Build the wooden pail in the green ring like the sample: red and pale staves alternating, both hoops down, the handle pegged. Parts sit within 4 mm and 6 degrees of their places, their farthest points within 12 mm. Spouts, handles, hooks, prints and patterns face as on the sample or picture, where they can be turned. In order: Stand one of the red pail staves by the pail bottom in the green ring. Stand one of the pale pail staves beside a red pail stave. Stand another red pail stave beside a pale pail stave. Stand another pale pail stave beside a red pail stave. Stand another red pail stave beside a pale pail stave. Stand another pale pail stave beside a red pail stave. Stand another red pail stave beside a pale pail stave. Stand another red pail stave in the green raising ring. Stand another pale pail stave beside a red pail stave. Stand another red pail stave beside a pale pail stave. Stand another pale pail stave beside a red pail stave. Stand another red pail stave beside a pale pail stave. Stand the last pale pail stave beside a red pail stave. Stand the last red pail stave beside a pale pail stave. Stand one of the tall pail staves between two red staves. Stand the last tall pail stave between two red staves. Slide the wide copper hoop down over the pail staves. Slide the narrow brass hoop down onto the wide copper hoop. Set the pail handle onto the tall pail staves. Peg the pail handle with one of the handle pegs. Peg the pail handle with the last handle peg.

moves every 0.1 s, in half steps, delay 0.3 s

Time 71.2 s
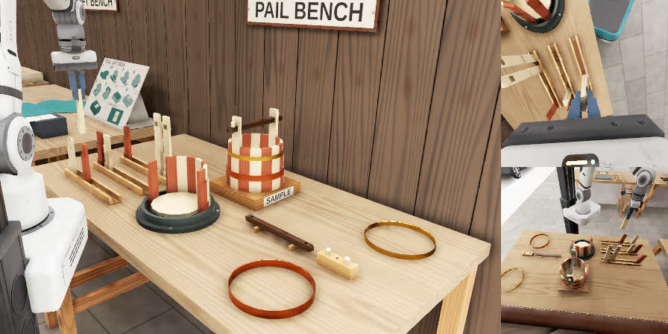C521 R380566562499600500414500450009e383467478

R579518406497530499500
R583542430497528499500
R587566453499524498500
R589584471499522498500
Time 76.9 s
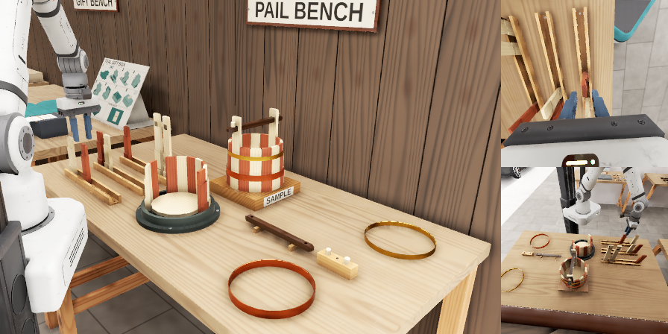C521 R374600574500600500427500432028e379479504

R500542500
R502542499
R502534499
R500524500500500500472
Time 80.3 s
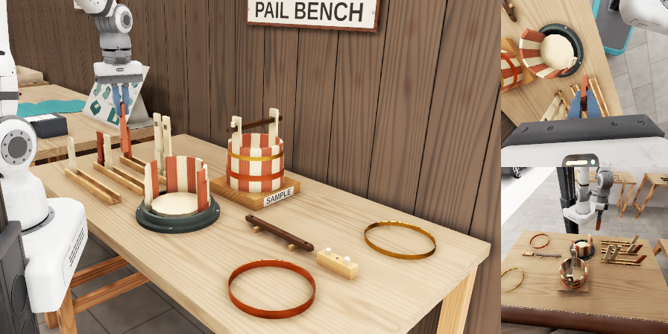C521 R418569532499600501410500456009e387463457

R519590485
R508618497
R501626502
R498610501
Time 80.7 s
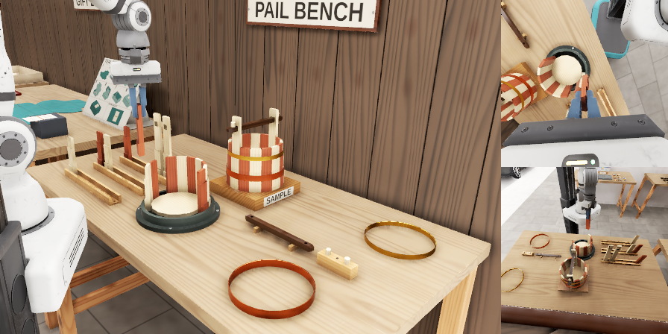C521 R433569518499600501406500465009e387462453

R497580499
R500546500
R500518500
hold
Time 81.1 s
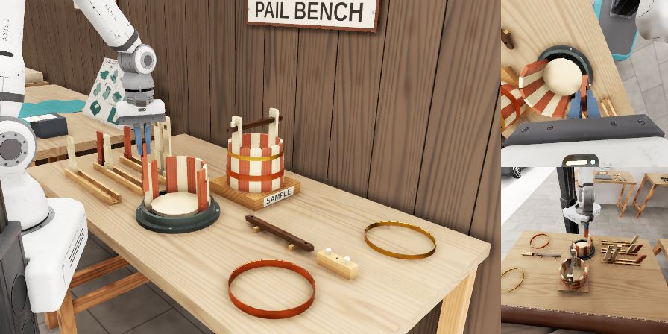C521 R434591518500600500406500465009e397465468

hold
R500500500
hold
R501508502
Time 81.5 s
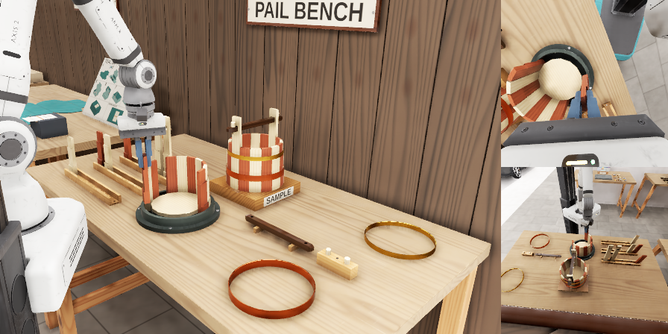C521 R434599518500600500406500465009e401467472

R503520505
R503532508
R503534508
R501534504
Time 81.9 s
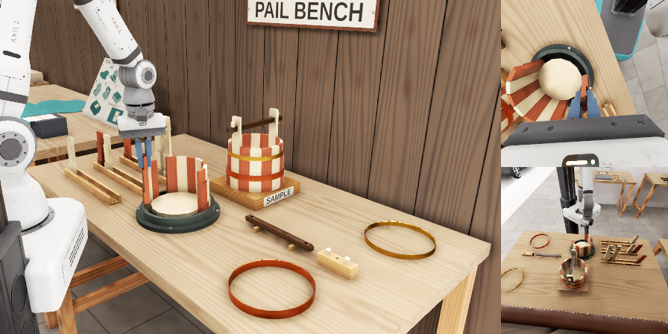C521 R434600518500600500406500465009e401467472

R499530503
R500522500
R500510500
hold
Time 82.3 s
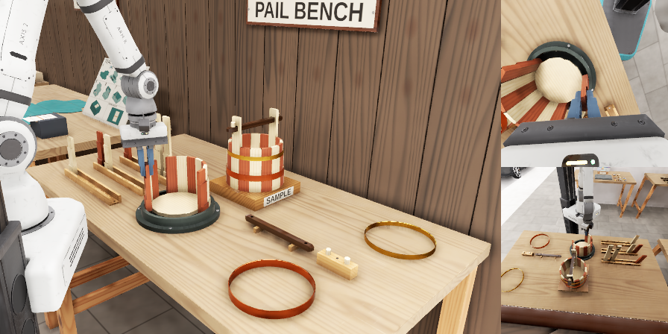C521 R435607519500600500406500465009e405469478

R500502500
hold
R500502500500500500519
hold
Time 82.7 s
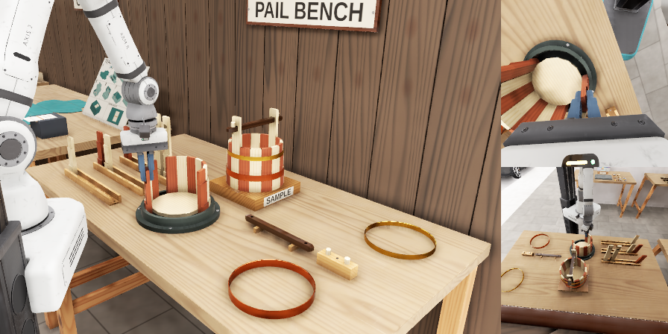C521 R435609519500600500406500465009e407471481

hold
hold
hold
hold
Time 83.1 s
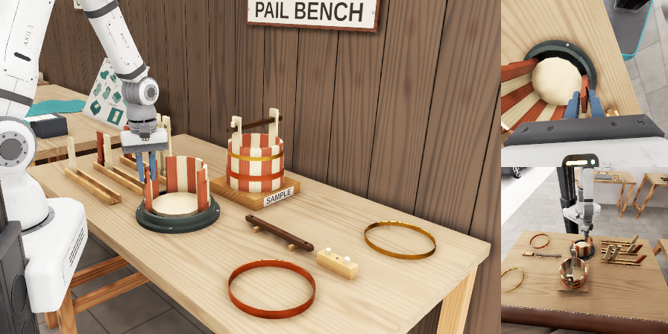C521 R435610519500600500406500465022e407471481

R500486500
R500464500
R500436500
R500412500
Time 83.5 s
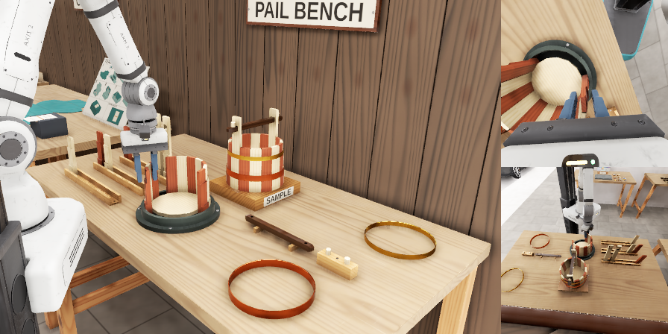C521 R435609519500600500406500465028e407471481

R492412513
R477432535500496500500
R462464565498492501500
R445494593498486501500
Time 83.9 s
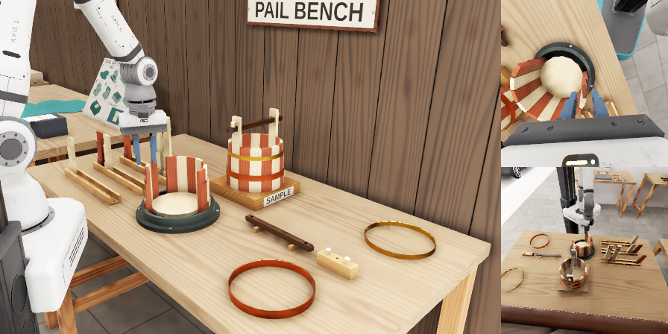C521 R434595520500600500406500465028e400467472

R433514608501484502500
R427520614501484502500
R427518614501484502500
R426518615500484500500
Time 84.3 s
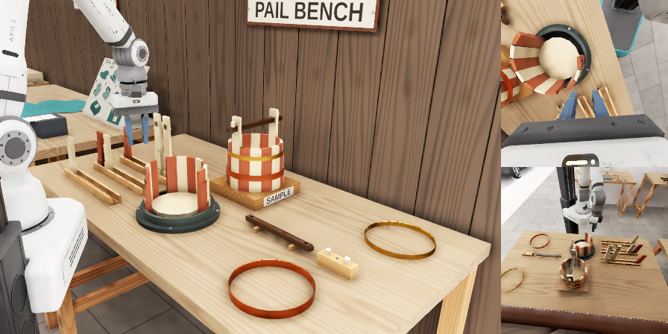C521 R425589534500600499409500458028e396466472

R427520617501484502500
R427520617501484502500
R429520616503484501500
R427520614503484501500
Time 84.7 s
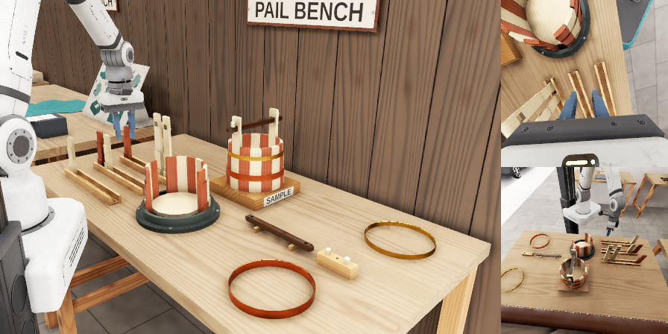C521 R410593558500600499414500448028e394471488

R429518613503484501500
R431518612500484500500
R440516596500486500500
R456514571501490502500
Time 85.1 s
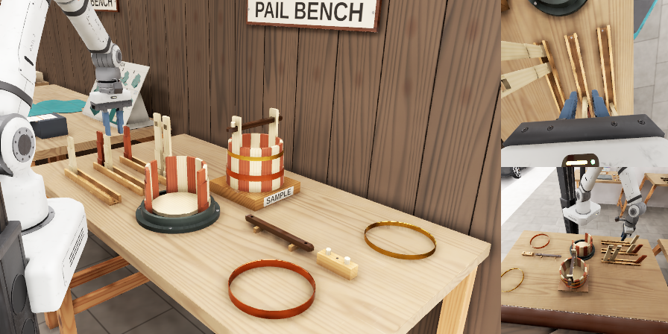C521 R395596581500600500421500439028e390480505

R476508540503494501500
R491502518
R498500504
hold
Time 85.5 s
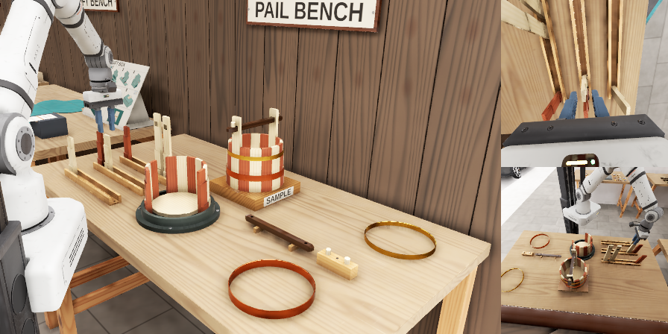C521 R384599599500600499427499432028e384491519

hold
hold
R500512500
R498526501
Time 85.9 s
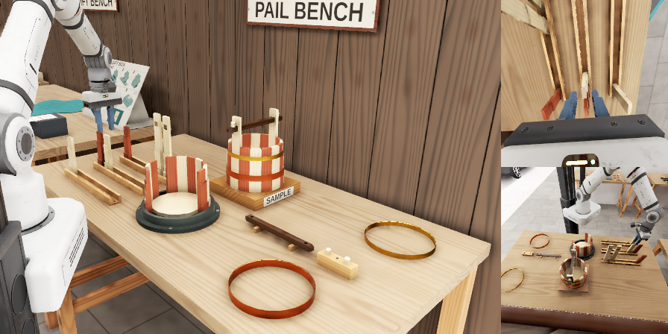C521 R383600600500600500427500432028e384493520

R498538501
R498542501
R500538500
R500532500500500500472
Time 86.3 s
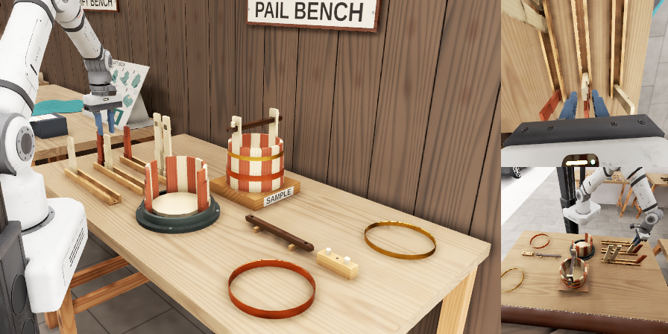C521 R383603600500600500427500432028e384494522

R500518500
hold
hold
hold
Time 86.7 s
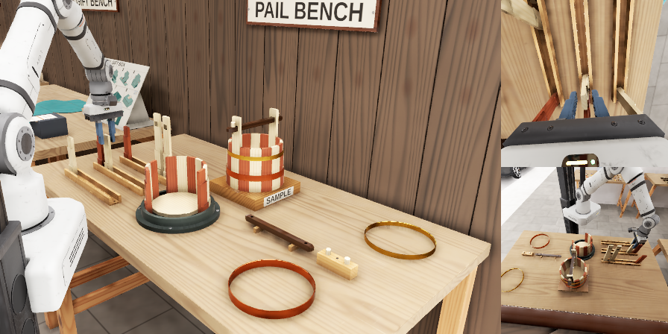C521 R383611601500600500427500432028e384497525

hold
hold
hold
hold
hold
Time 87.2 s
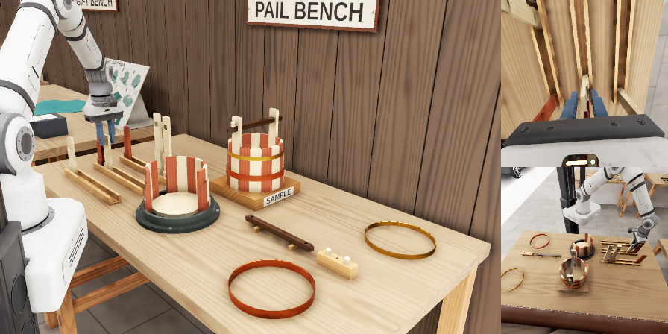C521 R383611601500600500427500432021e384498525

R500494500
R500476500
R502450499
R504420495
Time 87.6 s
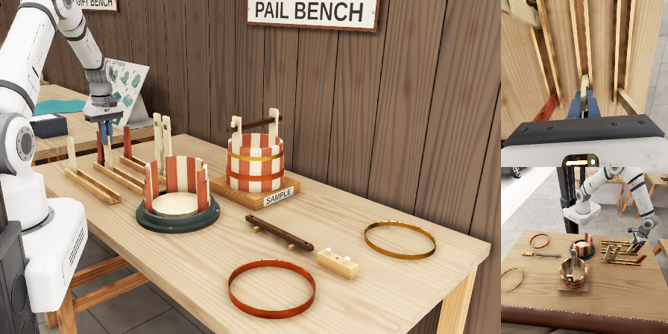C521 R383611601500600500427500432009e384498525

R507402486
R524408460
R541426432498500501500
R558442408
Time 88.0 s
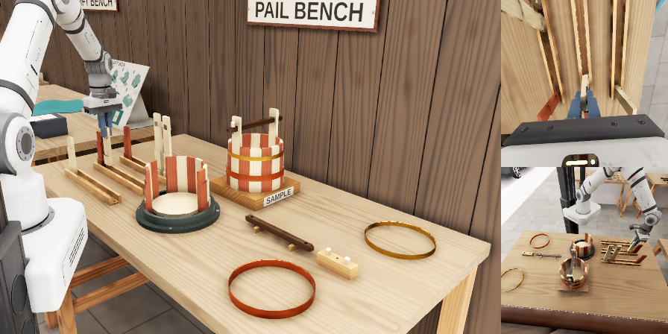C521 R383602600500600500427500432009e384493521

R565452396
R568456389
R568458389
R569458388
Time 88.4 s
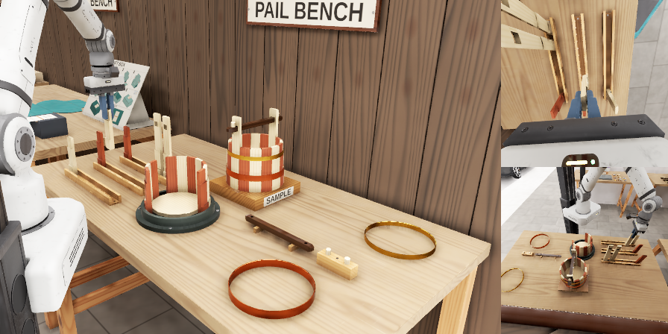C521 R391585588499600500427500432009e387481507

R569458388
R569456388
R568456389
R569458391
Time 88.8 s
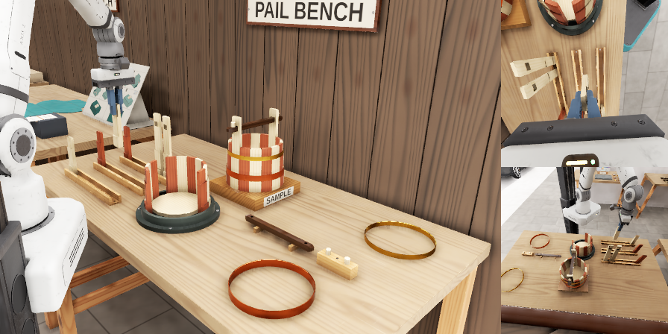C521 R405576565499600501427500432009e391470486

R570458390
R569456388
R568458389
R564466399
